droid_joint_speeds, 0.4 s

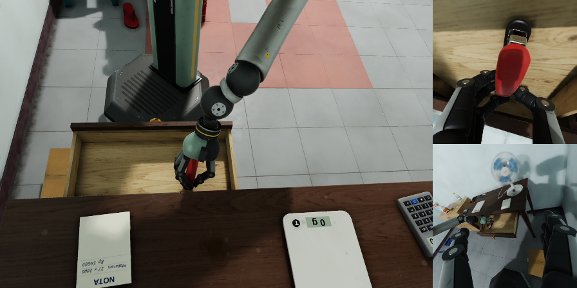R joints 120 57 -131 125 -2 10 -154, 518 -32 1135, 28 87 -40, 81 -44 -39, 126, tips 0 -75 145, 23 74 147, 0 74 147, -23 74 147. L joints -32 49 13 95 -30 -29 -2, 409 563 704, 50 14 -85, -55 81 -19, 15, tips 0 16 144, 23 -14 146, 0 -16 147, -23 3 141. Torso joints 751. Camera 648 745 1449, -43 -23 -87, -64 76 11

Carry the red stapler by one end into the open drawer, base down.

[0.00, 0.00, 0.00, 0.00, 0.00, 0.00, 0.00, 0.00, 0.000, 0.000, 0.000, 0.000, 0.000, 0.000, 0.000, 0.000, 0.000, 0.000, 0.000, 0.000, 0.08, -0.04, -0.11, -0.12, 0.09, 0.04, -0.09, 1.00, 0.000, 0.000, 0.000, 0.000, 0.000, 0.000, 0.000, 0.000, 0.000, 0.000, 0.000, 0.000, 0.000]
